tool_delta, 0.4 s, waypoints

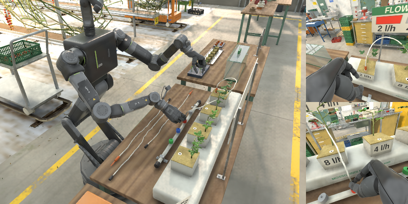R 171 844 1092, 61 70 37, 52 0 -86, 0, tips 24 38 124, 17 55 126, 6 44 70, -10 41 62, -21 40 56. L 286 653 1317, 7 88 -46, -99 0 -15, 10, tips 15 -29 124, 15 -65 125, 7 -44 74, -10 -40 66, -21 -39 59. Base. Camera 917, -1 56 83, 100 1 0

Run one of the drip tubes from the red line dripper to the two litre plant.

R505501500500498501501t492508498i501490497m500500500r500500499l500500500 L500498502500500500501t500501500i500499500m500500500r500500500l500500500 B500500500
